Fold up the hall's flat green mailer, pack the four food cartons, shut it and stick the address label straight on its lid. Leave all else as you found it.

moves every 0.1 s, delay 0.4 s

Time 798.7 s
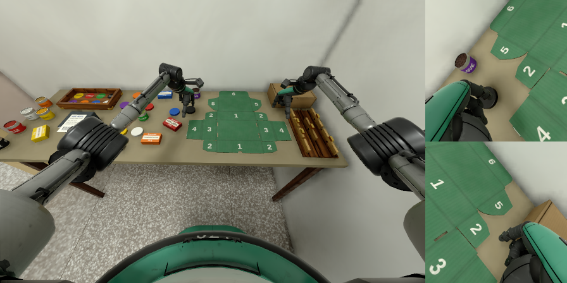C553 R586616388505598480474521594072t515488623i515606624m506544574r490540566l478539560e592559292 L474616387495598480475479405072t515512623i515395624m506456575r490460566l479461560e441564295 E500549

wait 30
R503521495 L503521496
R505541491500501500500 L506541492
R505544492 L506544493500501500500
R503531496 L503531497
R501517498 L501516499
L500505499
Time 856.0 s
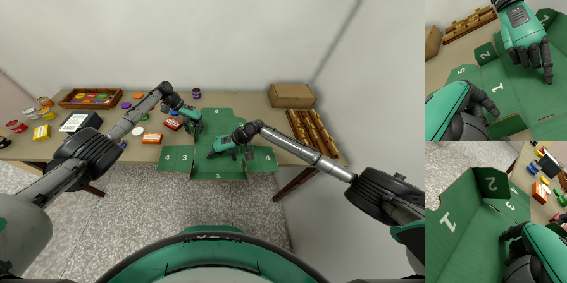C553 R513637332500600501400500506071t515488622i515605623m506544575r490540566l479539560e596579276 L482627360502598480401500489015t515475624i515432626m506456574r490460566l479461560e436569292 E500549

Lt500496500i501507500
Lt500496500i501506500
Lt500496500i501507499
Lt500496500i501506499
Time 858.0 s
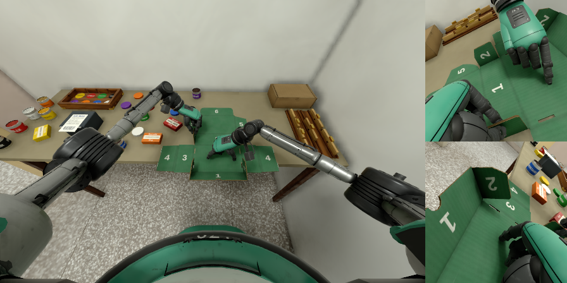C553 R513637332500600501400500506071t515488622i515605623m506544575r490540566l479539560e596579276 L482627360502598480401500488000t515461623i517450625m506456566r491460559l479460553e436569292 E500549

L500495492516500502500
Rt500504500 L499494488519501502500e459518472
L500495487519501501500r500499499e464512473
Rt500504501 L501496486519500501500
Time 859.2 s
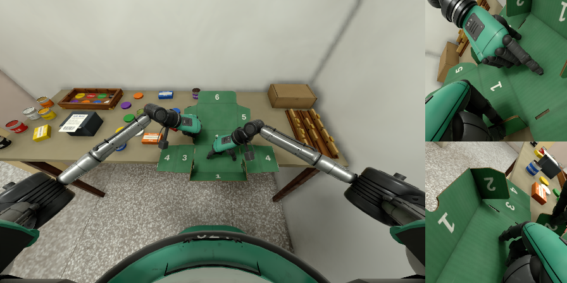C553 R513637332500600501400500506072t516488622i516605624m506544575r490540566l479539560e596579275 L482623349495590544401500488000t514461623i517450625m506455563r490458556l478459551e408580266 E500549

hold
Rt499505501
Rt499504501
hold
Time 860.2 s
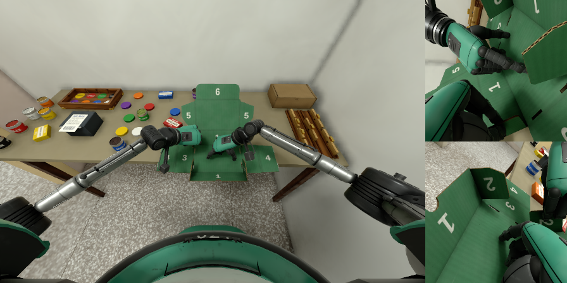C553 R513637332500600501400500506071t515488622i516605623m506544575r490540566l479539560e596579275 L482624345494579562401501489000t515461623i517450625m506455563r490458556l478459551e403582256 E500549

hold
hold
hold
hold
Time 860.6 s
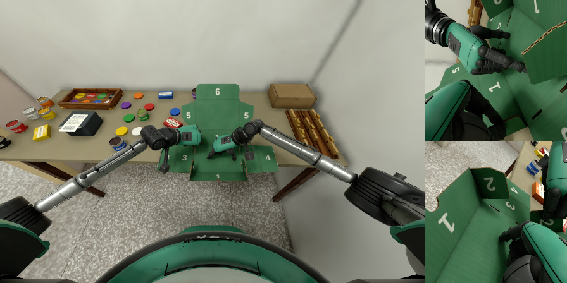C553 R513637332500600501400500506071t515488622i515605624m506544575r490540566l479539560e596579275 L482624345494579562401501489000t515461623i517450625m506455563r490458556l478459551e403582256 E500549

L501502496499499500500t506467482i508534478r500499499
L501502491498499500500t505472487i506529483
L501503489497499500500t505476489i506526486
L501505488497499500500t504479491i505523488
L500506488496499500500t504480492i504521489
L500507489t504482493i504520490
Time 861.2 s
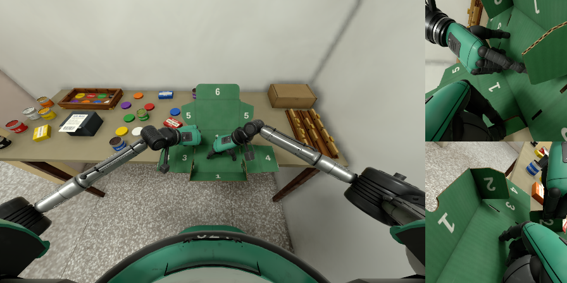C553 R513637332500600501400500506071t515488622i515605624m506544575r490540566l479539560e596579275 L483624344494579561401501488000t515461623i517450625m506455563r490457556l478459551e403582255 E500549

L501507489496500500500t504483493i504519491
R504516500 L501508489496500500500t504483494i503518492
L501509490496500500500i503517492
Ri497486503 L501509491496500500500t504484494
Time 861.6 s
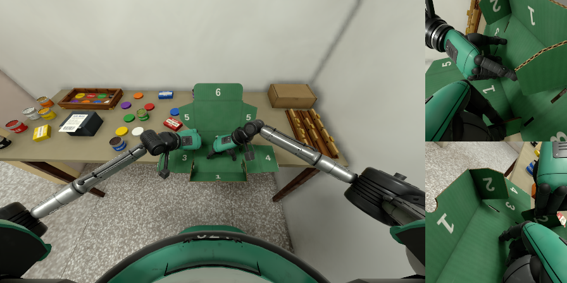C553 R513637332500600501400500506071t515488622i515605624m506544575r490540566l479539560e596579275 L483625340493581559401501487000t515462624i517450625m506455563r490457556l478459551e402582252 E500549

R505515500 L501507494
L501504496
Ri497486503
hold
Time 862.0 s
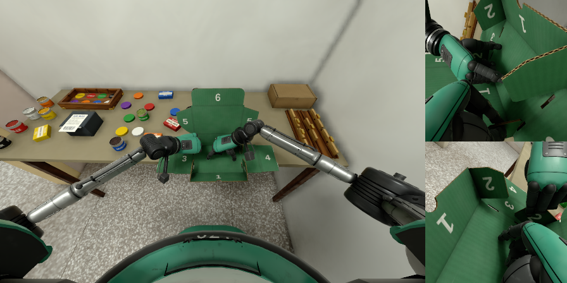C553 R513637332500600500400500505071t515488622i517605624m506544575r490540566l479539560e596579275 L483628336493583556401501487000t515463624i518450625m506455563r490457556l478459551e401582251 E500549

Ri496486503
Lt505484494i502516493
hold
hold
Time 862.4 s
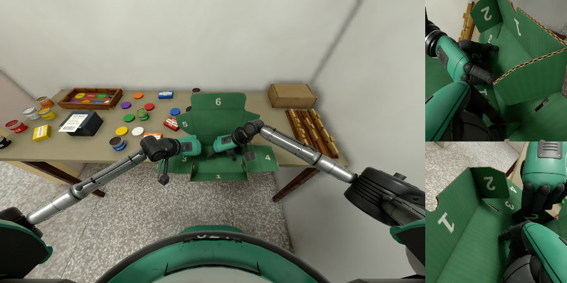C553 R513637332500600500400500505071t515489622i516605624m506544575r490540566l479539560e596579275 L483629335494583555401501487000t514463624i518450625m506455563r490457556l478459551e401583250 E500549

hold
L501503499t506475489i505525487m500500501r500500501l500500501
L501506499t508462479i509537475
L501508498t509460476i510539472
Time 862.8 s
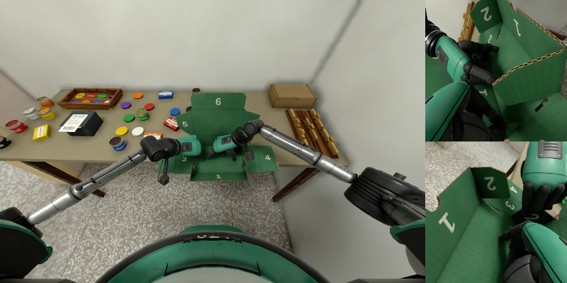C553 R513637332500600500400500505071t515489622i516605624m506544575r490540566l479539560e596579275 L483629335494583555401501487000t514463624i517450625m506455563r490457556l478459551e401583250 E500549

L500509499t509459475i510540471m500500499
Rt501503501 L500510500r500500499
L500509501
L500509501l500500499
R505516502t502504501i497486503
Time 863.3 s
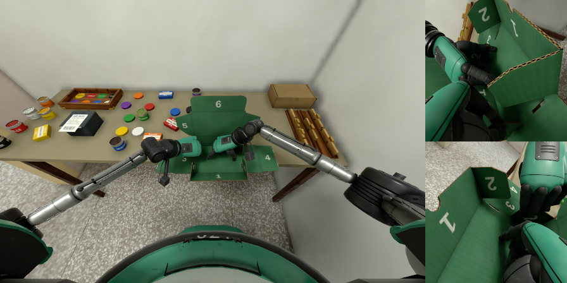C553 R513637332500600500400500505071t514489622i515605624m506544575r490540566l479539560e596579276 L483631335494583555401501487000t515461624i517450625m506455564r490457557l478458551e402583250 E500549

hold
hold
Rt502503500 L500509502
L500510502
Rt502503501
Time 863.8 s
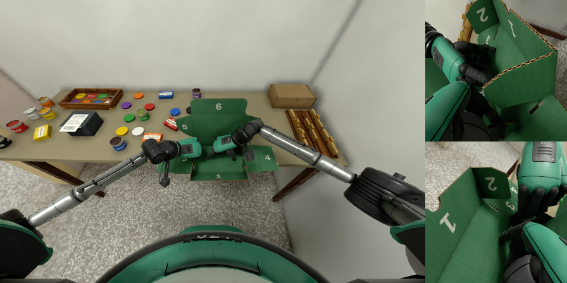C553 R513637332500600501400500505071t514489622i515605624m506544575r490540566l479539560e596579276 L483631335494583556401501487000t514461623i517450625m506455563r490457556l478459551e402583250 E500549

Rt503504501
Ri498486503
Ri498486503
hold
Rt503504501
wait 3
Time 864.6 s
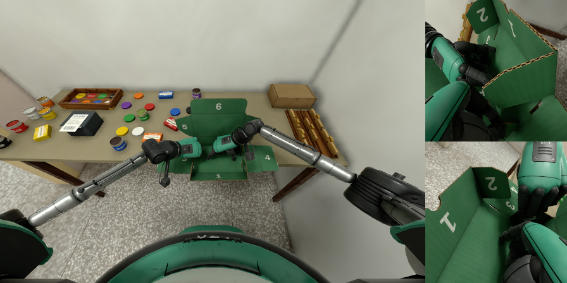C553 R513637332500600501400500504071t515489622i515605624m506544575r490540566l479539560e596579276 L483631335494583556401501487000t515461623i517451625m506455563r490457556l478459550e402583250 E500549

hold
hold
Rt504504501
hold
hold
hold
hold
hold
hold
hold
Ri498486503
hold
hold
Rt504504501
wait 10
Lt510460476
hold
hold
hold
hold
R504516501e493511493
Re488519488
Re485522485
R504515501e483521485
Re481520485
R504505501t501514503i499485503e486515488
R505485501t500519502i500482502e497504496
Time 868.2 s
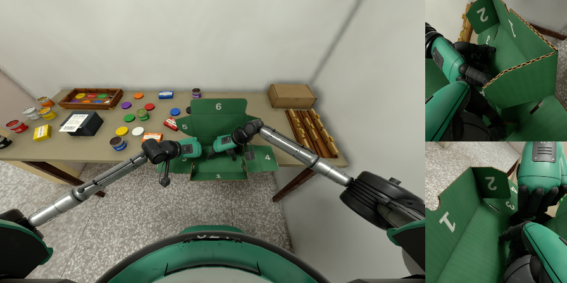C553 R513637332500600501400500504071t515489622i515605624m506544575r490540566l479539560e593585272 L483631335494583556401501487000t515461624i517451625m506455563r490457556l478459550e402583250 E500549

R507464499502502498500t499518502
R512451494507501502500t499511500i501491500 Lt507459475
R518454487510500504500t499508500i500491500 L499509501
R522458483513499506500t500507500i500490500
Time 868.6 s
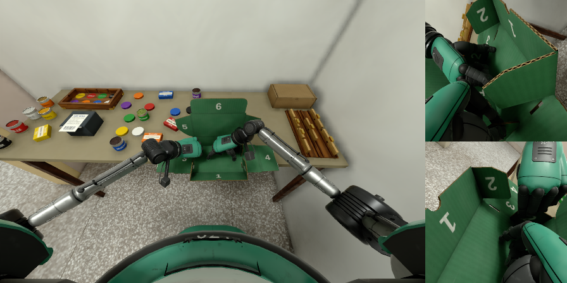C553 R513636331501600500400501505061t517496624i514600625m506544575r490540566l479539560e588590268 L483631335494583556401502487000t515461624i517451625m506455563r490457556l478459550e402583250 E500549

R523465482515499508500t500508500i500490500
R523475482516499509500t500509500i500493500
R520486482516499509500t500508500i500493500
R517495482516499509500t500505499i500490498m500500499r500500499
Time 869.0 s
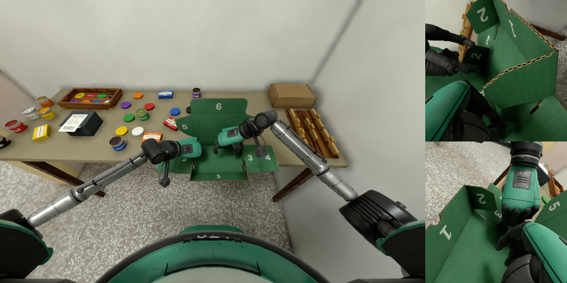C553 R519617328498599512400497506036t515512625i515582626m506544575r490540566l479539560e600586261 L483631334494583555401501487000t514461623i517450625m506455563r490457556l478459550e402583250 E500549

R516500483517499508500t502522494i503473492m500500497r500500497l500500498e522484451
R515502483517499508500t500502499i500497499m500500499r500501500l501500500e517483451
R514503483516498509500t499496501i499508502m500500501r500500501l500500501e513481453
R514504484516498509500l500500501e507483455
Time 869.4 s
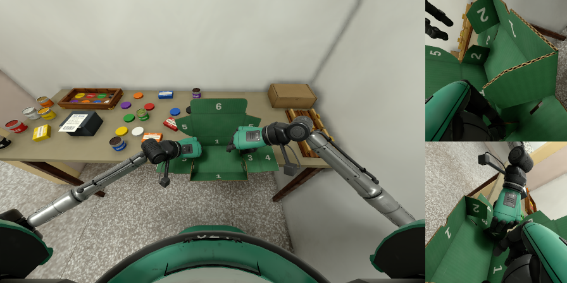C553 R529607320483591537402481501020t515522625i515570626m506544574r490540566l479539560e615580242 L483631334494583555401502487000t514461623i517450625m506455563r490457556l478459550e402583250 E500549

R514505485516499508500
R513506487514500507500
R511507489511500505500
R507508492507500503500
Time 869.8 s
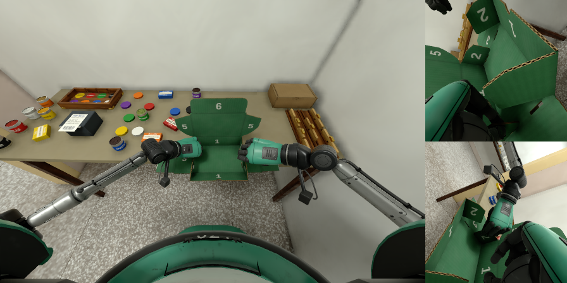C553 R534607314472578555405470494014t515526624i515567625m506544574r490540566l479539560e621573222 L483631334494583555401502487000t514461623i517450625m506455563r490457556l478459550e402583250 E500549

R504510494504500502500
R502511495
R500510496
hold
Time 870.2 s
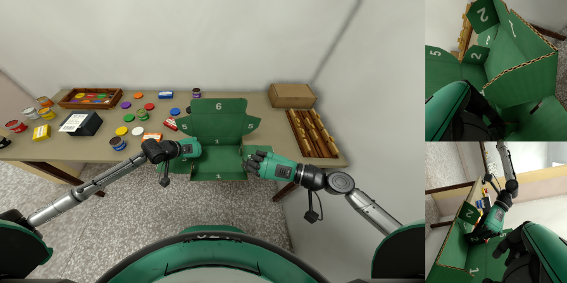C553 R539610308465563569408463487019t515523624i515570626m506544574r490540566l478539560e614575206 L483631334494583555401502487000t514461623i517450625m506455563r490457556l478459550e402583250 E500549

hold
hold
hold
hold
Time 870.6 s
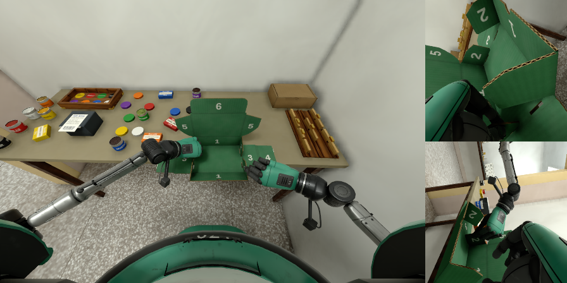C553 R539613306464562570408462486019t515523624i515570626m506544574r490540566l478539560e611576202 L483631334494583555401502487000t514461623i517450625m506455563r490457556l478459550e402583250 E500549

R501501502
hold
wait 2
R497507512497497501500
R495514522495495503500
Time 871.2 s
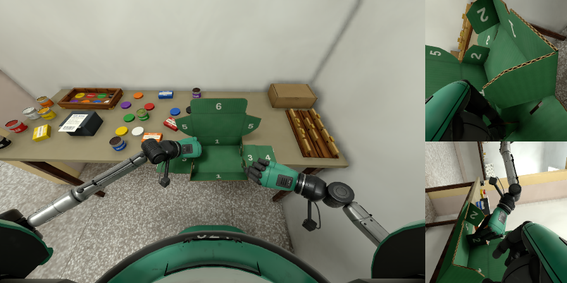C553 R540613306464562570408462486019t515523624i515570626m506544574r490540566l478539560e611576203 L483631334494583555401502487000t514461623i517450625m506455563r490457556l478459550e402583250 E500549

R496516524495496502500
R498516519
R500516515498500500500e497509516
R500515513e497508513
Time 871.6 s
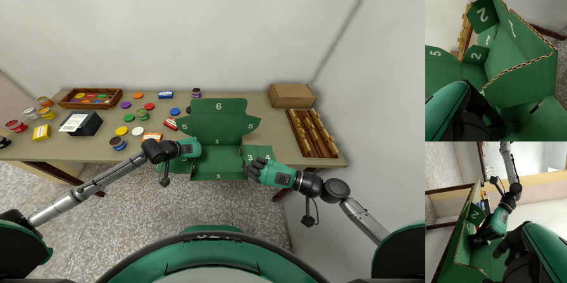C553 R538617312459564565410459484019t515523624i515570626m506544574r490540566l478539560e611580209 L483631334494583555401501487000t514461623i517451625m506455563r490457556l478459550e402583250 E500549

R500510509
hold
hold
hold
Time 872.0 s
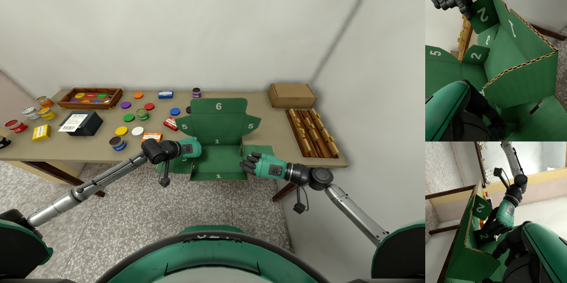C553 R537622317459565564410459484019t515523624i515570626m506544574r490540566l478539560e610584217 L483631334494583555401502487000t514461623i517450625m506455563r490457556l478459550e402583250 E500549

hold
Rt501504500i500497500
Rt501506500i500495500
Ri500494500
Rt500505500i500494500
Rt499504500i500494500
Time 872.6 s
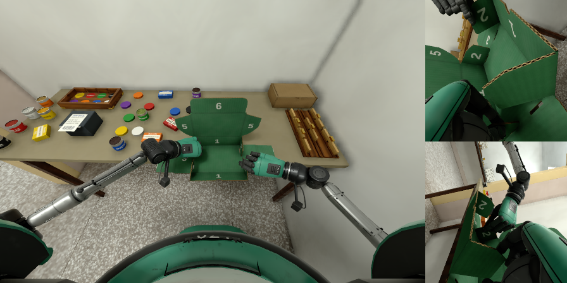C553 R537623318459565564410459484019t515523624i515570626m506544574r490540566l478539560e609585218 L483631334494583555401502487000t514461623i517450625m506455563r490457556l478459550e402583250 E500549

Rt500504500i501494500
Rt500504500i501494500
Rt500504500i501494500
Rt500504500i500494500
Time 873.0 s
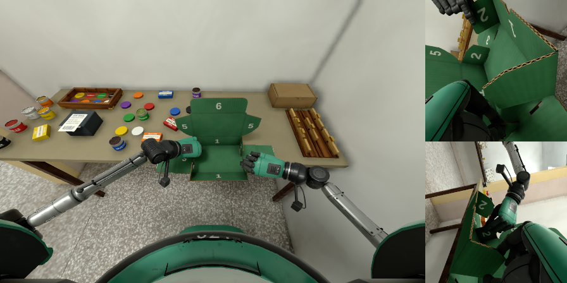C553 R537623318459565564410459484009t515530624i515563626m506544574r490540566l478539560e609585218 L483631334494583555401502487000t514461623i517450625m506455563r490457556l478459550e402583249 E500549

Rt500505500i501494500
Rt500505500
Rt500503499i501495498
Rt501509496i501489496m500500498r500500498l501500498 Lt509459475i510540471
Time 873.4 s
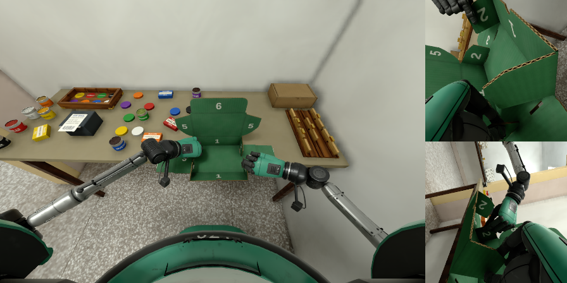C553 R537623318459565564410459484001t515534624i516556626m506544574r490540566l478539560e609585218 L483631334494583555401502487000t514461623i517450625m506455563r490457556l478459550e402583249 E500549

Rt502515494i502485494m500500497r500500497
Rt502519494m500500497r500500497l501500497
Rt502518495i502490496m500500497r500500497
Ri502491496m500500497r500500497l501500497
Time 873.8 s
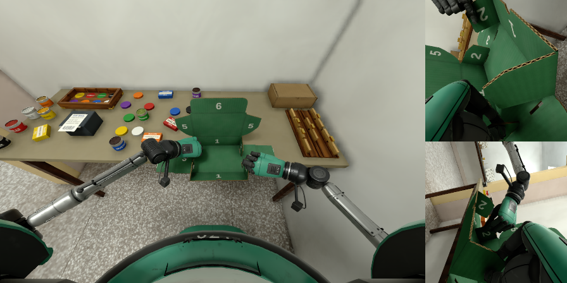C553 R537623318459565564410459485000t515533625i517552626m506544574r490540566l479539559e610584218 L483631334494583555401502487000t514461623i517450625m506455563r490457556l478459550e402583250 E500549

Rt502518494m500500497r500500497
hold
R499501502499499501500m500500497r500501497l500500498
R499502506493499501500
